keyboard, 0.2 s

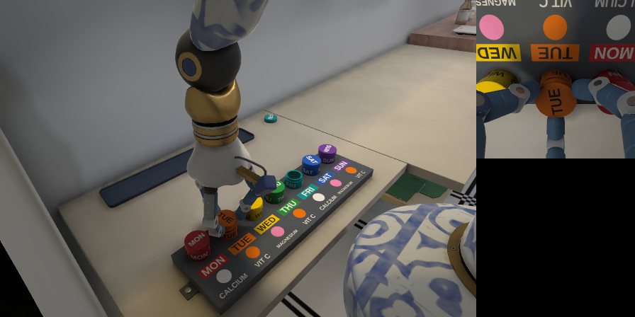R -39 340 341, 0 100 0, -97 0 -23, 32, tips 0 -24 146, 22 13 147, -20 12 146. Base. Camera 395, -3 56 83, 100 5 0

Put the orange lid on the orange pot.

> f2 x15 thumb 0 -6 2 index 7 4 4 middle -7 5 5
